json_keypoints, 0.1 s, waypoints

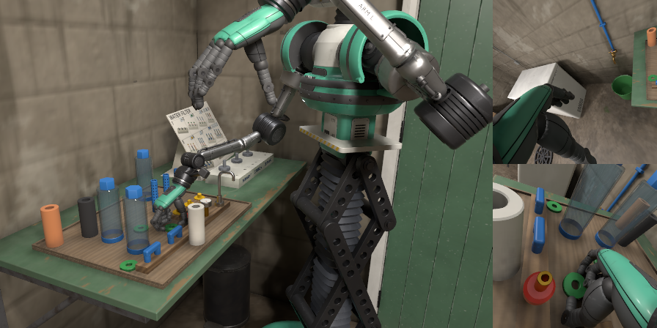R 495 -56 5, -6 17 -98, 94 35 0, 24, tips 16 19 106, 17 73 107, 6 44 71, -10 40 63, -21 39 57. L 418 426 462, 0 0 -100, -100 0 0, 96, tips 15 12 123, 21 -106 124, 4 -106 125, -13 -107 122, -28 -104 102. Base. Camera 558 997 542, -26 -92 -30, -96 27 1
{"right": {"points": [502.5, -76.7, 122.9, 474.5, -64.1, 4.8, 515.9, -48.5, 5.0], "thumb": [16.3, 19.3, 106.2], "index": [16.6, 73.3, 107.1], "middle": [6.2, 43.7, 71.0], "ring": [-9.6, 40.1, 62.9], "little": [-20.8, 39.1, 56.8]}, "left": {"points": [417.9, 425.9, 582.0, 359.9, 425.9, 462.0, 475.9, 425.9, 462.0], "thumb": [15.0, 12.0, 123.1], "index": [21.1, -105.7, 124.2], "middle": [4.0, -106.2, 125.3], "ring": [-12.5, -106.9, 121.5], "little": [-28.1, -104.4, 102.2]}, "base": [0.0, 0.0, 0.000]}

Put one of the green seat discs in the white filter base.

{"right": {"points": [501.2, -77.1, 122.8, 481.4, -61.7, 4.5, 509.1, -51.0, 5.0], "thumb": [16.6, 23.8, 105.4], "index": [17.6, 67.6, 106.1], "middle": [6.1, 43.7, 69.7], "ring": [-9.6, 40.1, 60.5], "little": [-20.6, 39.7, 54.6]}, "left": {"points": [417.8, 426.5, 581.5, 359.9, 426.5, 461.5, 475.9, 426.5, 461.5]}, "base": [0.0, 0.1, 0.001]}
